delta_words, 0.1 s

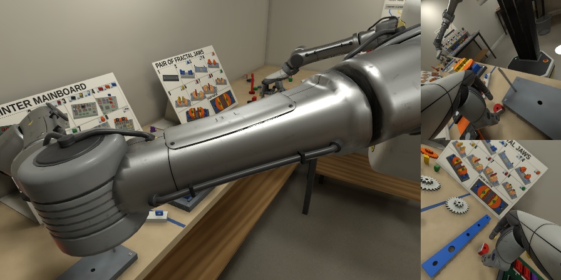R 269 483 1352, 0 100 0, -93 0 38, 22, tips 14 23 134, 16 77 135, 7 47 80, -11 44 71. L -253 483 545, 0 100 0, -85 0 -52, 19, tips 15 -26 134, 17 -75 135, 7 -47 80, -11 -44 71. Base. Camera 533, 0 45 89, 100 0 0

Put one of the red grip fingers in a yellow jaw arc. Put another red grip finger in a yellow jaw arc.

R down 15 ccw 1t500500500i500499500m500500500r500500500 L right 1 down 16 away 1 cw 3 close 1t500500500i500500500m500500500r500500500 B500500500
